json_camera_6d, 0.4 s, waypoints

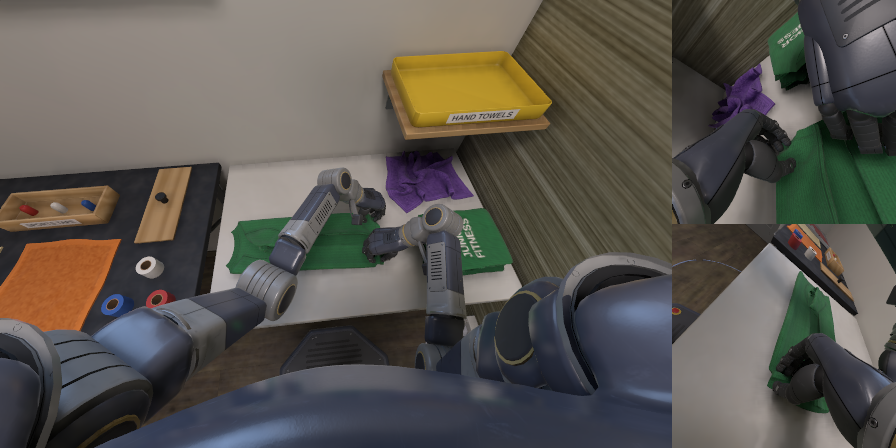R 126 104 722, 0 49 87, -100 -6 3, 14, tips 14 32 125, 21 60 126, 4 62 125, -12 64 121, -27 62 109. L 112 -18 793, 1 50 87, -96 25 -13, 18, tips 15 -30 125, 21 -64 125, 4 -63 125, -13 -62 121, -28 -63 109. Base. Head -6 60. Camera 1496, 0 -50 -87
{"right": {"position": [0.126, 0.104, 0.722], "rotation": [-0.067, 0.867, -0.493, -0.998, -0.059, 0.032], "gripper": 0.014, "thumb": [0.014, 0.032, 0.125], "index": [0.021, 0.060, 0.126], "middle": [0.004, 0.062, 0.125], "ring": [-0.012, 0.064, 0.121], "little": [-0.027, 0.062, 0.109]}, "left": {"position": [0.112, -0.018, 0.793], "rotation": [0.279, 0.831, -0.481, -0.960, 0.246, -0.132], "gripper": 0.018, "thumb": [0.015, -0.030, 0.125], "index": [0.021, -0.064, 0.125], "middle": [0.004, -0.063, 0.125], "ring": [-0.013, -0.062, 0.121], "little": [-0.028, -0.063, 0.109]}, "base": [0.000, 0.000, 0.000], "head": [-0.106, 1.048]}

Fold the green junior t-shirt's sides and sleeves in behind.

{"right": {"position": [0.121, 0.105, 0.724], "rotation": [-0.067, 0.866, -0.496, -0.998, -0.060, 0.030], "gripper": 0.000, "thumb": [0.015, 0.037, 0.124], "index": [0.021, 0.050, 0.126], "middle": [0.004, 0.053, 0.126], "ring": [-0.012, 0.057, 0.121], "little": [-0.028, 0.054, 0.109]}, "left": {"position": [0.107, -0.015, 0.794], "rotation": [0.279, 0.830, -0.483, -0.960, 0.244, -0.137], "gripper": 0.005, "thumb": [0.015, -0.038, 0.125], "index": [0.021, -0.057, 0.125], "middle": [0.004, -0.056, 0.125], "ring": [-0.013, -0.054, 0.122], "little": [-0.028, -0.054, 0.109]}, "base": [0.000, 0.000, 0.000], "head": [-0.106, 1.048]}
